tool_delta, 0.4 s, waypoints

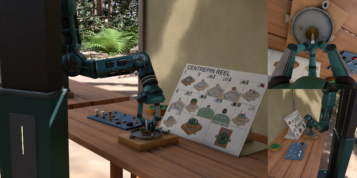R 67 419 1485, 0 100 0, -48 0 88, 1, tips 0 -10 151, 8 4 151, -7 4 151. Base. Camera 477, 0 18 98, 100 -1 0

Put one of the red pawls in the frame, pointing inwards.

R501497454500500500499t500505498i493496497m506496496 B500500500
